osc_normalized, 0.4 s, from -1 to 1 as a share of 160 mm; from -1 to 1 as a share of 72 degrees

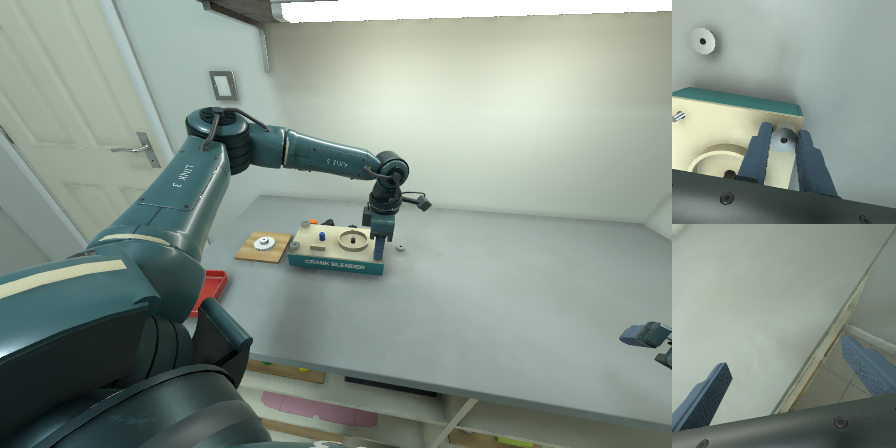R 451 -203 153, 69 -18 -70, -26 -96 -1, 110. L 501 240 73, 0 0 -100, -90 -44 0, 25. Base. Head 39 34. Camera 99 55 440, 65 52 -56, 62 -78 0

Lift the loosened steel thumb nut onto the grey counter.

[0.000, 0.000, 0.000, 0.000, 0.000, 0.000, -1.00, 0.001, 0.001, 0.010, -0.001, 0.000, 0.004, 1.00, 0.000, 0.000, 0.000, 0.000, 0.000]
